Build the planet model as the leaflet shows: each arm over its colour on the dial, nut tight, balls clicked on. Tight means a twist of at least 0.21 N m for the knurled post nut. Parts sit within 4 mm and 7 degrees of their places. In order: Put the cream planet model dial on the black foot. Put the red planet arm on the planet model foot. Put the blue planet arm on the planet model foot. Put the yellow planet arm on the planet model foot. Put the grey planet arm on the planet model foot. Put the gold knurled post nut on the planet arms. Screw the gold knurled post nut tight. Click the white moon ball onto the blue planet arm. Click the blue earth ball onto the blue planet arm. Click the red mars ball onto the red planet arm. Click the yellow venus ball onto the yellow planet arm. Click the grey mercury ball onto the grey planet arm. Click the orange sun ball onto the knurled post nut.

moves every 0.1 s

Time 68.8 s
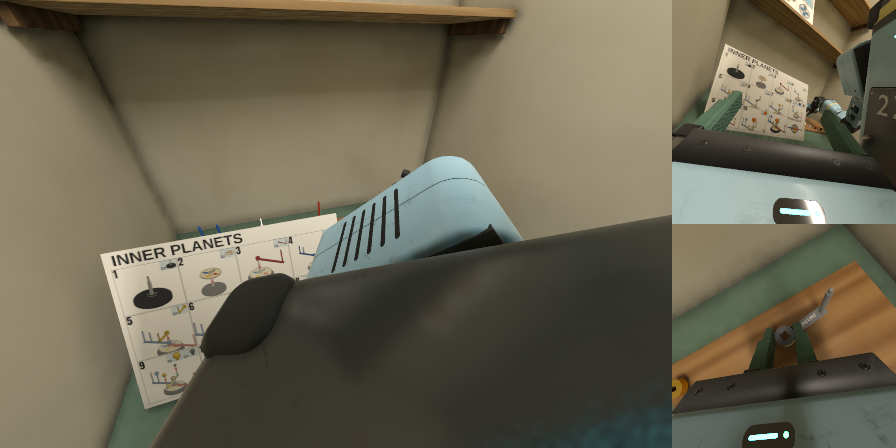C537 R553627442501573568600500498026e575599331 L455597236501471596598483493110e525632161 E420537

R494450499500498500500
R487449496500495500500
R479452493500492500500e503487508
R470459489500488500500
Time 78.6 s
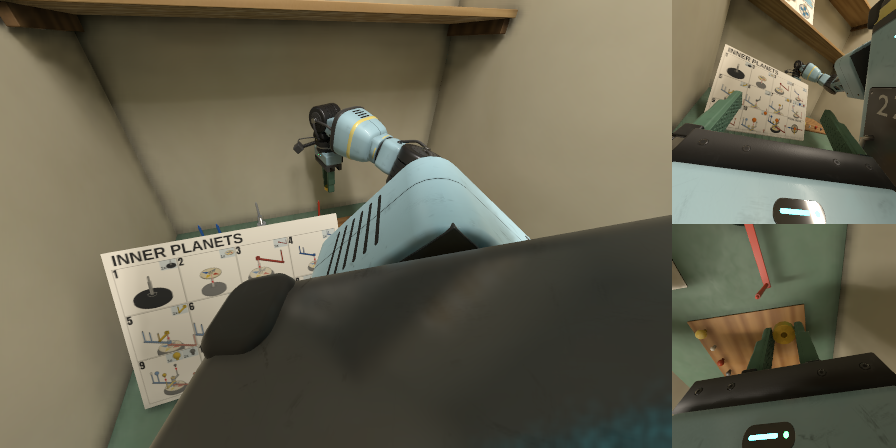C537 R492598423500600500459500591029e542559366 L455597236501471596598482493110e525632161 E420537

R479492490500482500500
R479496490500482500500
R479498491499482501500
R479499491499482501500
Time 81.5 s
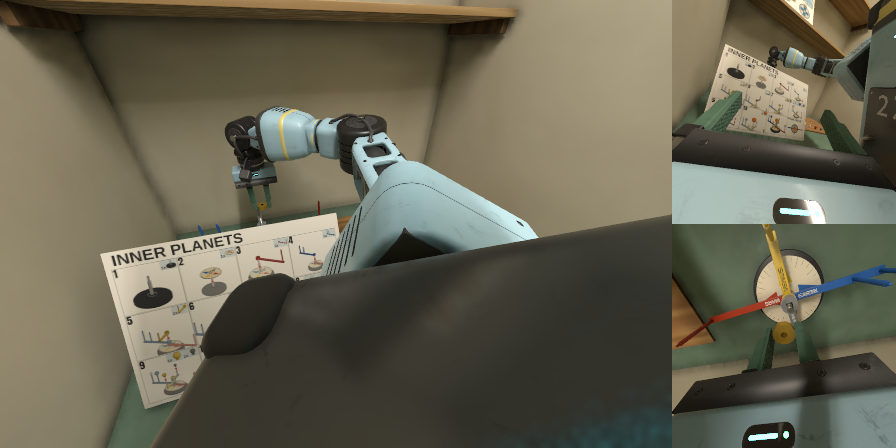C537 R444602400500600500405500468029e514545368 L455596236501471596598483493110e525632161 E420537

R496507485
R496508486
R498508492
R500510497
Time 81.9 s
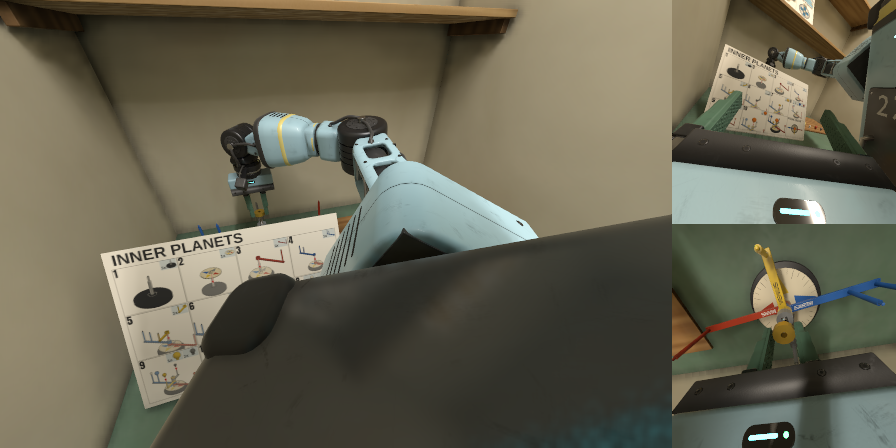C537 R442606395500600500405500468029e514545368 L455596236501471596598483493110e525632161 E420537

R500509499
R500506500
hold
hold
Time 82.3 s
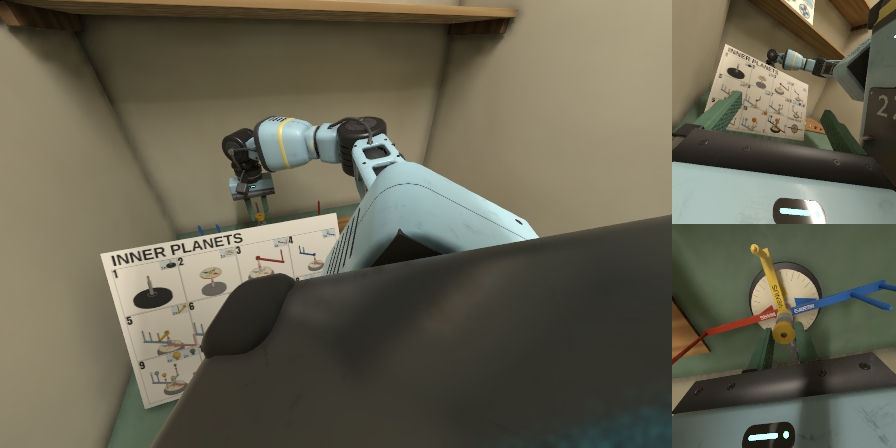C537 R442608395500600500405500468029e514546368 L455596236501471596598483493110e525632161 E420537

hold
R500507500
R500513500500503500500
R500510500500522500500
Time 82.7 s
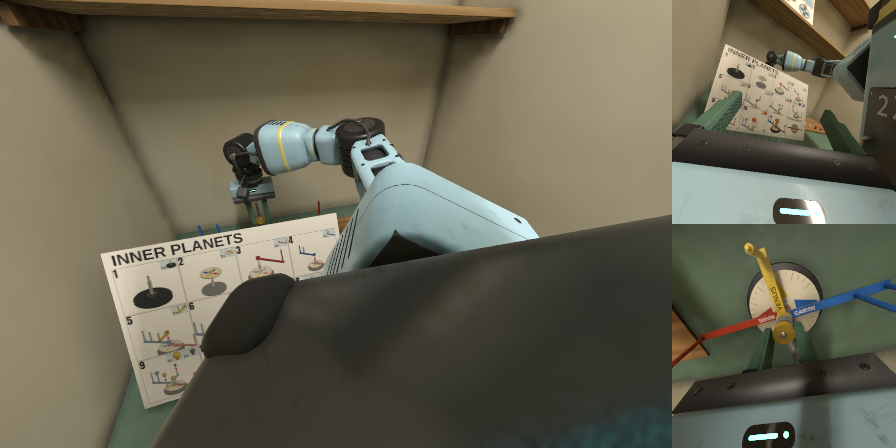C537 R442611395500600500403500474029e514546368 L455596236501471596598483493110e525632161 E420537

R500503501501544500500
R499502501501554500500
R499502501501555500500
R499502502502555500500e500501499
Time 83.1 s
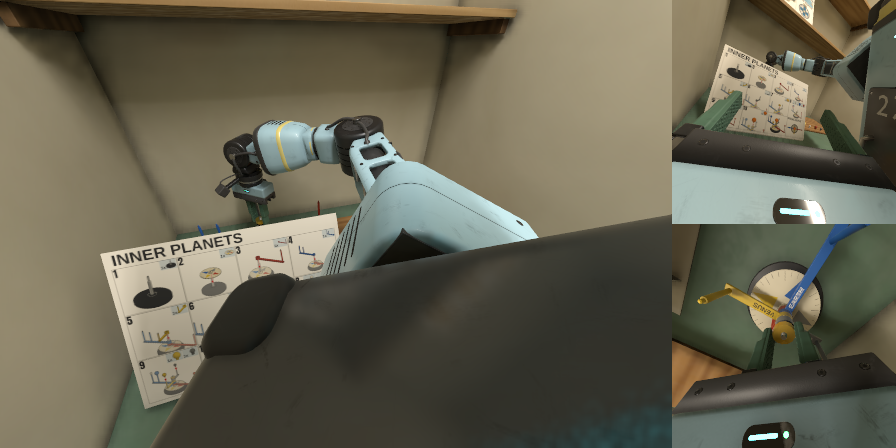C537 R442611395500600499413501550029e513545368 L455596236501471596598483493110e525632161 E420537

R499502502502556500500
R499502502502556501500
R499502503502556501500
R499502503502556501500e501502500 Le500499500
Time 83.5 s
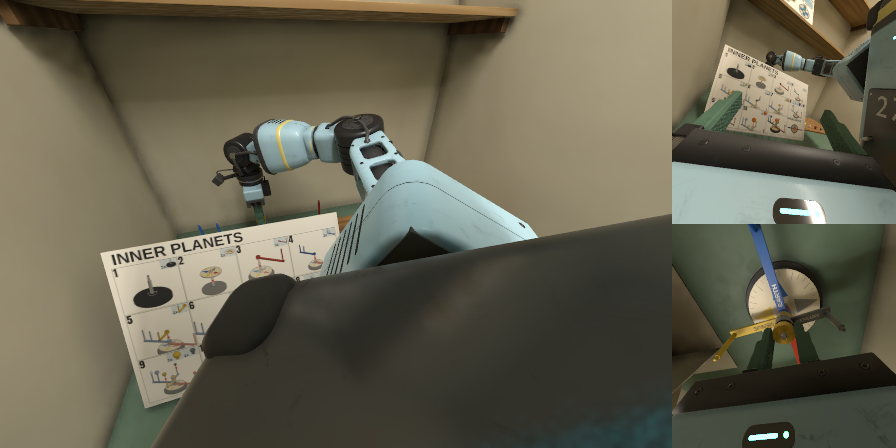C537 R442611395500600499479501598029e513545368 L455596236502471596598483493110e525632162 E420537

R499502503502556501500
R500502503502556500500
R500502503502556500500
R500502504503556500500
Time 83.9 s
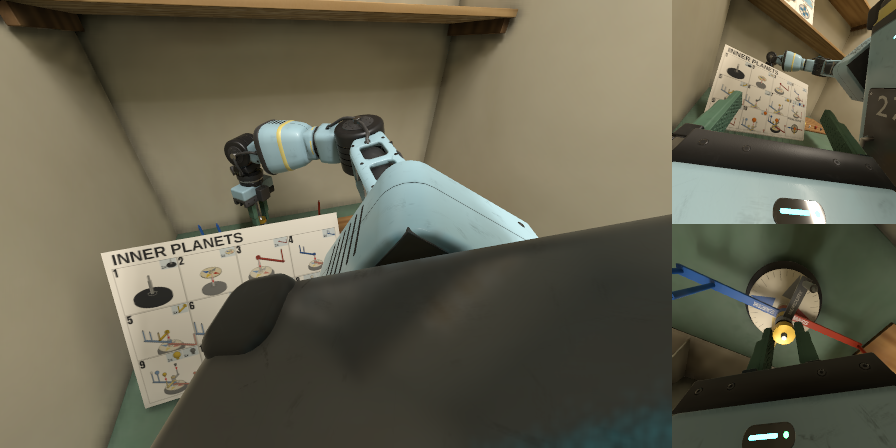C537 R442611395500600499558501582029e513545368 L455596236501471596598483493110e525632162 E420537

R501502504503555500500e501502500 Le500499500
R501502504502556500500e501503500
R501502503502556500500e500501500
R501502503502556499500
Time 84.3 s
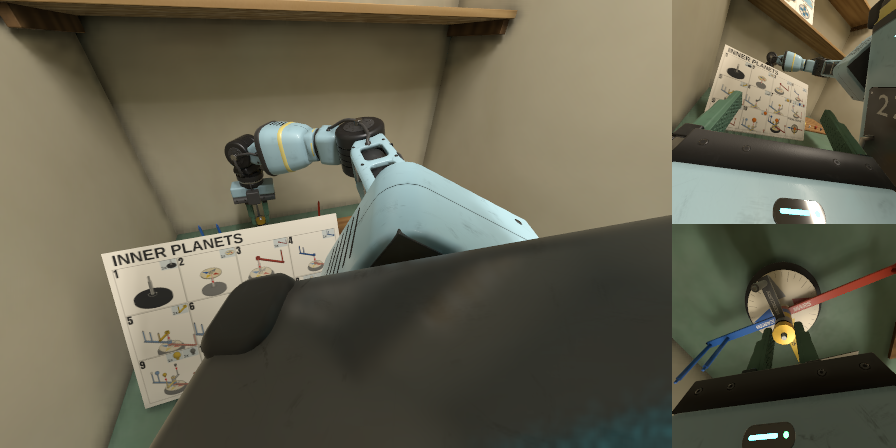C537 R442612395499600499599501513029e514546368 L455597236501471596598483493110e525632162 E420537

R502502503502556499500
R502502503502556500500
R502502502502556500500
R502502502501556499500e500501500
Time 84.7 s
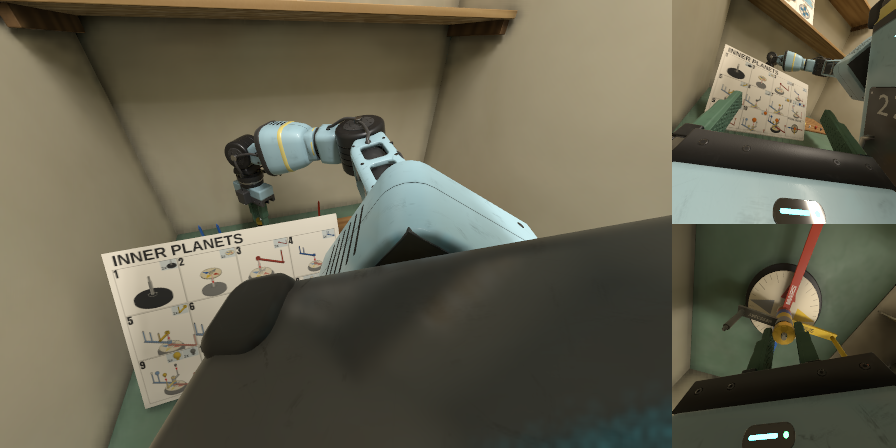C537 R442612395499600500576500435029e514545368 L455597236501471596598482493110e525632161 E420537

R502502502501556499500
R502502501502556500500
R502502501501552500500
R502502501501533500500
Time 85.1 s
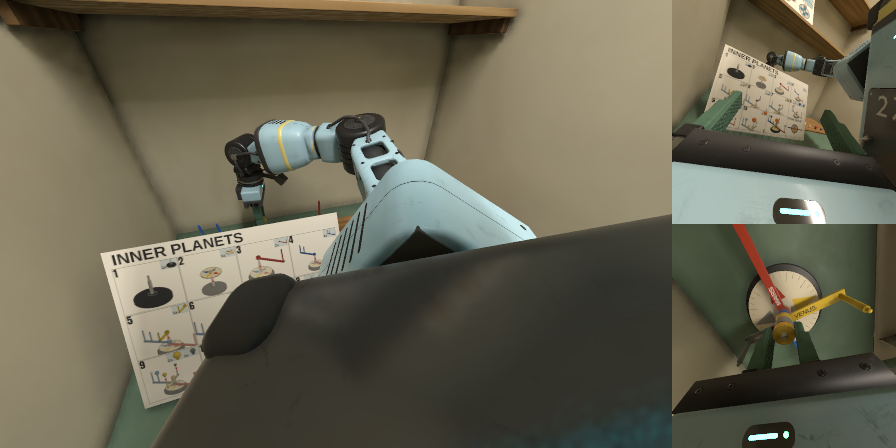C537 R442611395499600500510500401029e514545368 L455596236501471596598483493110e525632161 E420537

hold
R502502501500502499500
hold
hold
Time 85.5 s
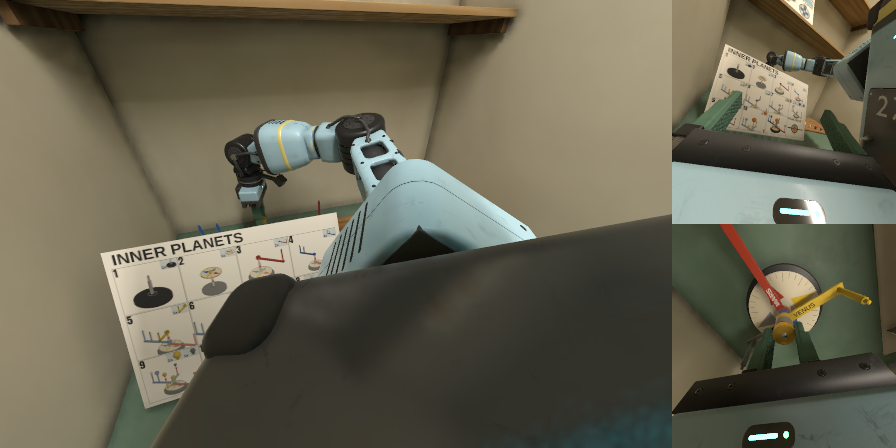C537 R442611395499600500506500400029e514544368 L455596236501471596598482493110e525632161 E420537

R502502501500500499510
hold
hold
hold
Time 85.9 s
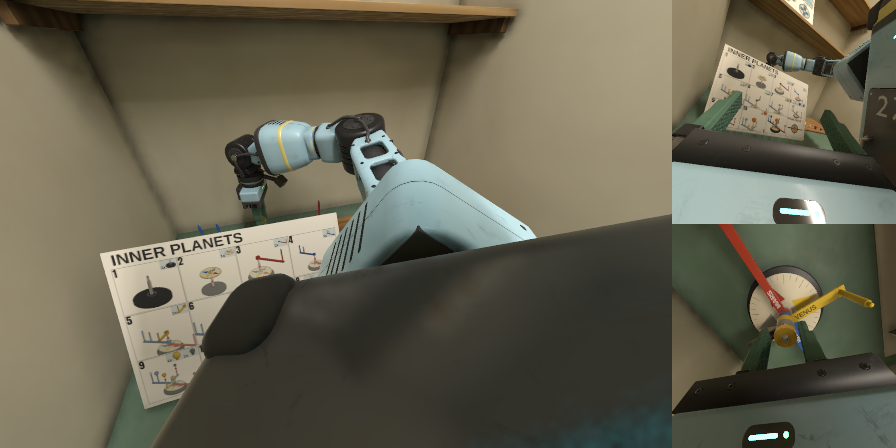C537 R443612395500600500506500400039e514544368 L455596236501471596598482493110e525632161 E420537

R499499500500497500500
R499499500500477500500
R500500500499456500500e502503501
R500500500499447500500
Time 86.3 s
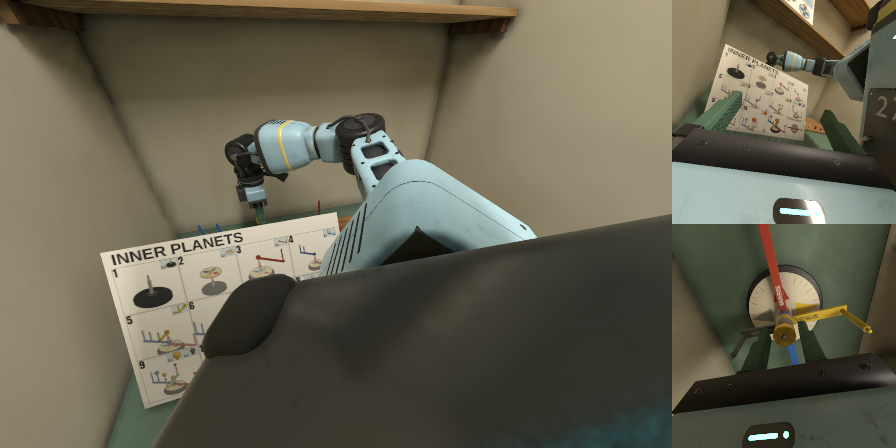C537 R443612395500600500548500412039e514544368 L455596236501471596598482493110e525632161 E420537

R500500500499445500500
R499499500499444500500
R500500500499445499500
R500500500499445499500e501503500 Le500499500
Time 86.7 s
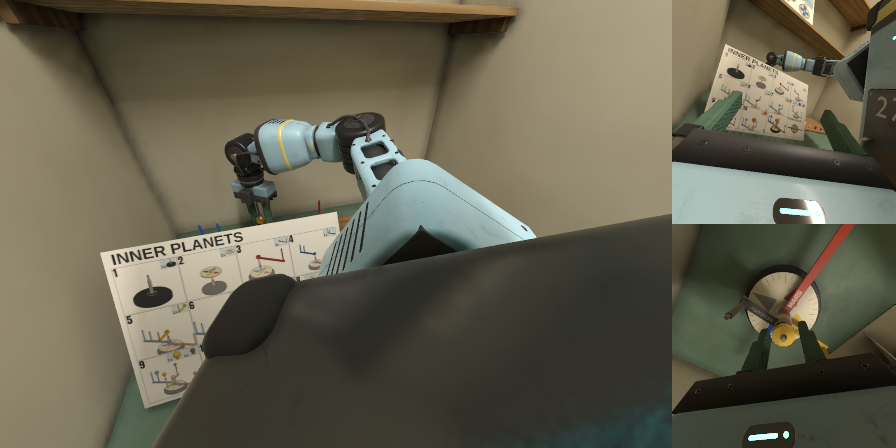C537 R443611395500600500597500476039e514544368 L455596236501471596598483493110e525632161 E420537

R500500500499445500500
R501501500499445500500
R500500500499444500500
R500500500499444500500
